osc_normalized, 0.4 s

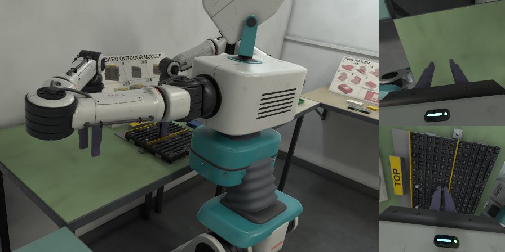R 380 20 41, 0 0 -100, -99 -13 0, 8. L 299 360 90, 0 0 -100, 99 14 0, 50. Base. Camera -501 755 551, 66 -65 -38, -66 -74 13

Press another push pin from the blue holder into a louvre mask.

[0.000, 0.000, 0.019, 0.005, 0.002, -0.003, 0.64, 0.000, 0.000, 0.000, 0.000, 0.000, 0.000, 0.22, 0.000, 0.000, 0.000]
